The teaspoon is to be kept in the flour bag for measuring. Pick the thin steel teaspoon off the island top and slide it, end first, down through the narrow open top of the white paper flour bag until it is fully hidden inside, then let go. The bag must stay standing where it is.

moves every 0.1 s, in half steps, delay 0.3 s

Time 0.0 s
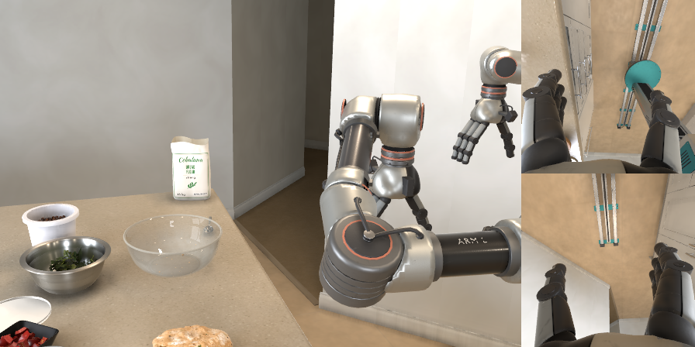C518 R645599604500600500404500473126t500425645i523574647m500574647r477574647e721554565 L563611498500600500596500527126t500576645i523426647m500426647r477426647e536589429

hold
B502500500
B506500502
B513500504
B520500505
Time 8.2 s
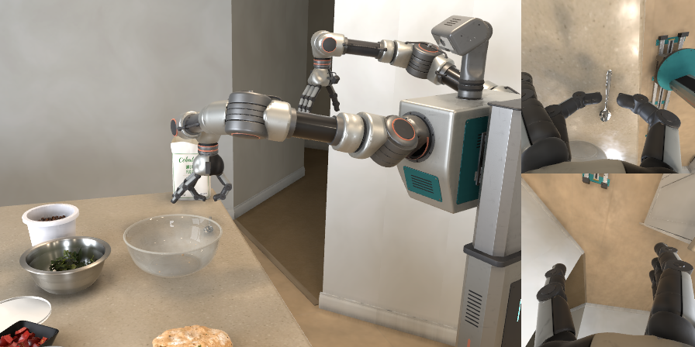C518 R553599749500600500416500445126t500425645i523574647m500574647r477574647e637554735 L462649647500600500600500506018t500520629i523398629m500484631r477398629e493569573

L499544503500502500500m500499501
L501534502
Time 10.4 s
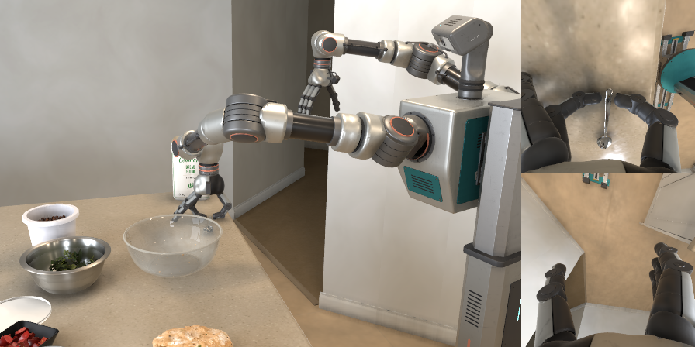C518 R553599749500600500416500445126t500425645i523574647m500574647r477574647e637554735 L462664649500600500600500505016t500518629i523398629m500484630r477398629e492572579

Lt500497501m500504501
Lm500504501
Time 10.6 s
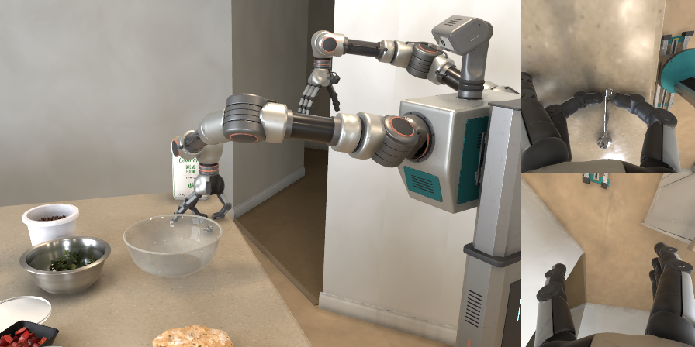C518 R553599749500600500416500445126t500425645i523574647m500574647r477574647e637554735 L463664649500600500600500505010t500515628i523398629m500488630r477398629e492572579

L497506499t500496500m500505500
Lt500496500m500505500
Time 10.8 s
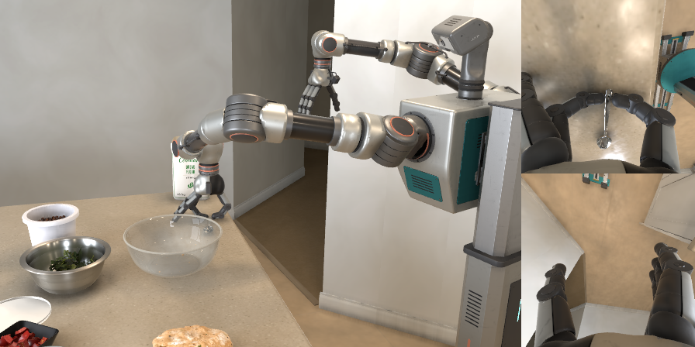C518 R553599749500600500416500445126t500425645i523574647m500574647r477574647e637554735 L463664649500600500600500505007t500514629i523398629m500489630r477398629e492572579

Lt500499499i500501501m500502498r500501501
Li500504504m500503498r500504504
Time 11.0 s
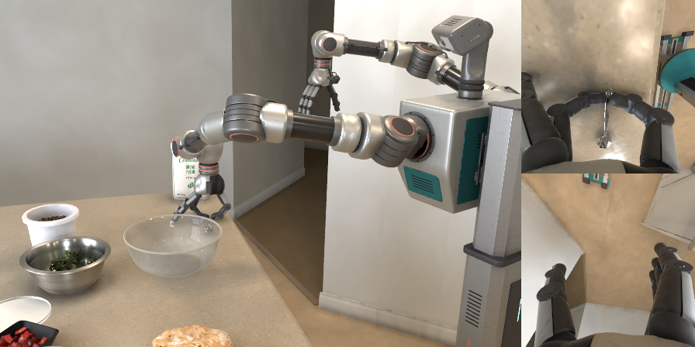C518 R553599749500600500416500445126t500425645i523574647m500574647r477574647e637554735 L463664649500600500600500505004t500513629i523398629m500491631r477398629e492572579

L497506499i500506505r500506505
L499500498i500506505r500506505
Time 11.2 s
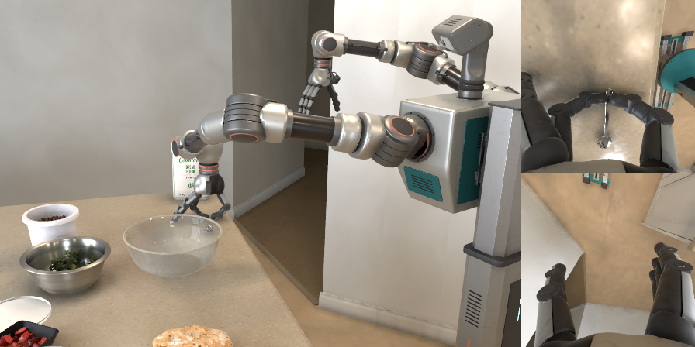C518 R553599749500600500416500445126t500425645i523574647m500574647r477574647e637554735 L463664649500600500600500505003t500512629i523398629m500492631r477398629e492572579

L500496500
L500494500i500506504r500506504
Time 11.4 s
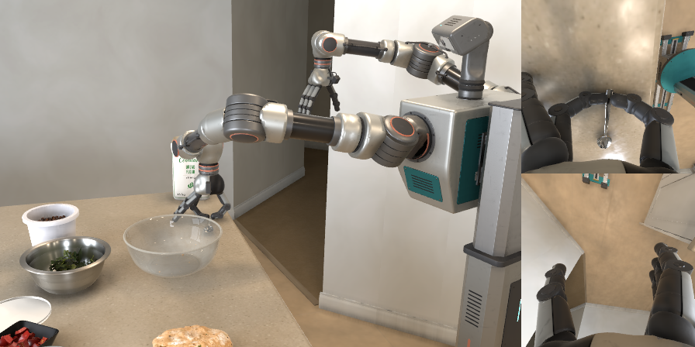C518 R553599749500600500416500445126t500425645i523574647m500574647r477574647e637554735 L462664649500600500600500505003t500513628i523399631m500492630r477399631e492572579

L500494500
L500496500i500505503r500505503
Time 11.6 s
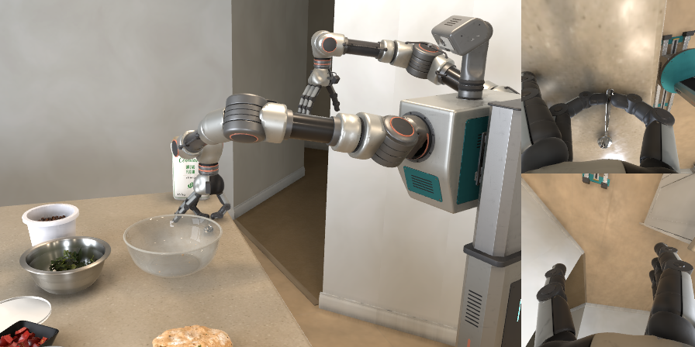C518 R553599749500600500416500445126t500425645i523574647m500574647r477574647e637554735 L462664649500600500600500505003t500513629i523402633m500492630r477402633e492572578

Li500504503r500504503
hold
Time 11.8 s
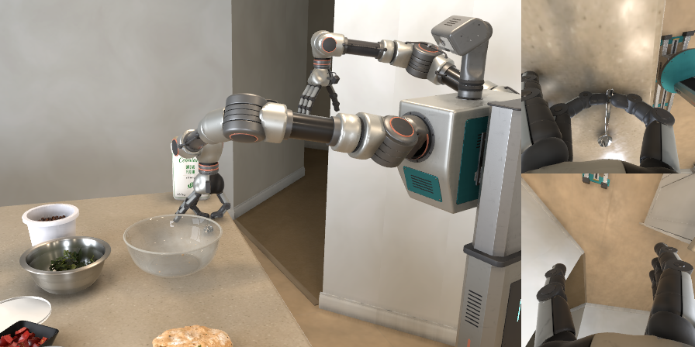C518 R553599749500600500416500445126t500425645i523574647m500574647r477574647e637554735 L462663649500600500600500505003t500513629i523405635m500492630r477405635e492571578

hold
L502494499504500500500i500501501m500501499r500501501
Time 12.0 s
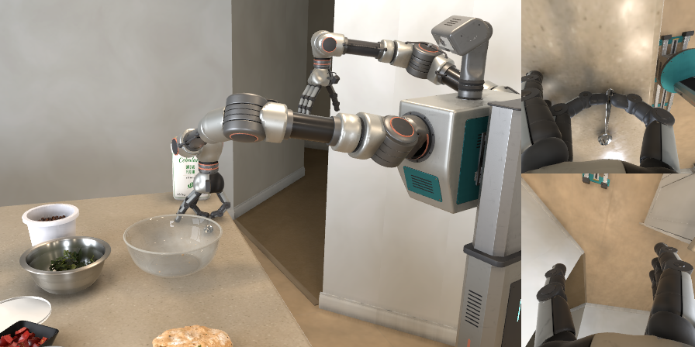C518 R553599749500600500416500445126t500425645i523574647m500574647r477574647e637554735 L462663649500600500600500505003t500513629i523408637m500492630r477407637e492571578

L502486499507500500500i500500499r500500499
L501474497510500501500i500498498r500498499
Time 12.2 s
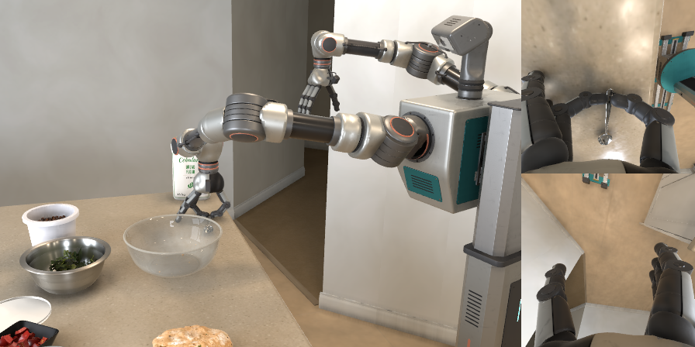C518 R553599749500600500416500445126t500425645i523574647m500574647r477574647e637554735 L462663649500600500600500505003t500513629i523408638m500492630r477408638e492571578

L498462494514500500500t500500499i500496497r500497498
L500454493518500498500i500496497m500501500r500496497
